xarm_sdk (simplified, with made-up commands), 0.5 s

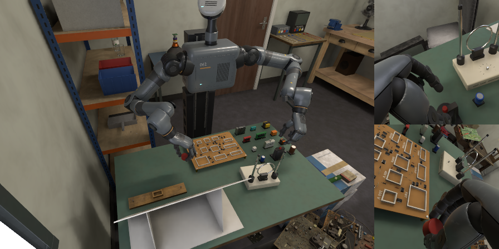R 447 -261 104, 7 -2 -100, 38 93 0, 24, tips 17 26 123, 25 66 125, 6 67 125, -14 60 121. L 505 230 125, -10 -40 -91, -99 8 8, 22, tips 17 -20 124, 26 -72 125, 6 -44 75, -13 -40 67. Base. Camera 1051 -419 797, -74 21 -63, 28 96 -1
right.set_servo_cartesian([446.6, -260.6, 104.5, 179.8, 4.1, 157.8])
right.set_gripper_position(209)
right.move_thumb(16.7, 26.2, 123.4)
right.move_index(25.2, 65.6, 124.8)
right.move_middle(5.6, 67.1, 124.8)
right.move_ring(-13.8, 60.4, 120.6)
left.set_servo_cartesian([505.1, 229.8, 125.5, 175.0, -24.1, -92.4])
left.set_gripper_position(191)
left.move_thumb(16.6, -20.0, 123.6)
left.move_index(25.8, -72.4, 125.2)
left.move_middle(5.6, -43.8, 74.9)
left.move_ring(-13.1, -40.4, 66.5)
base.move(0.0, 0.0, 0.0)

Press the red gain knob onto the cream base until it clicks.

right.set_servo_cartesian([487.7, -116.0, 104.6, 179.3, 4.5, 164.2])
right.set_gripper_position(76)
right.move_thumb(18.7, 44.4, 117.9)
right.move_index(24.2, 55.4, 121.8)
right.move_middle(5.6, 59.3, 122.0)
right.move_ring(-13.9, 60.3, 120.7)
left.set_servo_cartesian([505.1, 229.9, 125.4, 175.0, -24.1, -92.4])
left.set_gripper_position(192)
left.move_thumb(16.6, -19.3, 123.7)
left.move_index(25.8, -72.5, 125.2)
left.move_middle(5.6, -43.8, 75.0)
left.move_ring(-13.2, -40.4, 66.6)
